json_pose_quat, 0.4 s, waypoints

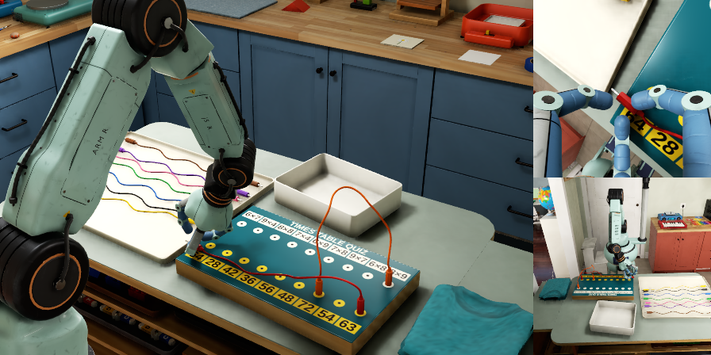R 394 83 860, 6 49 -87, -9 -86 -50, 24, tips 0 -20 133, 17 10 133, -17 10 133. Base. Camera -496 -724 1669, 71 50 -49, 57 -82 -2
{"arm": {"position": [0.394, 0.083, 0.860], "rotation": [0.256, -0.965, 0.052, -0.016], "gripper": 0.024, "thumb": [0.000, -0.020, 0.133], "index": [0.017, 0.010, 0.133], "middle": [-0.017, 0.010, 0.133]}, "base": [0.000, 0.000, 0.000]}

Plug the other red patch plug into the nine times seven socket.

{"arm": {"position": [0.393, 0.082, 0.845], "thumb": [0.000, -0.020, 0.132]}}
